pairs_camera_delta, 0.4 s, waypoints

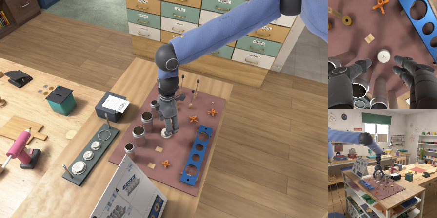R 8 67 1007, -2 64 77, 41 71 -57, 58, tips 0 -41 177, 15 40 178, -15 40 178. Base. Camera 909, 2 -63 -77

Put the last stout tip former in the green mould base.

position x=+2 y=+33 z=+36 rotation rx=+0.2 ry=-0.2 rz=+0.1 grip=+1 thumb thumb_x=+0 thumb_y=+0 thumb_z=+0 index index_x=+0 index_y=+0 index_z=+0 middle middle_x=+0 middle_y=+0 middle_z=+0 | base forward=+0 left=+0 turn_left=+0.0
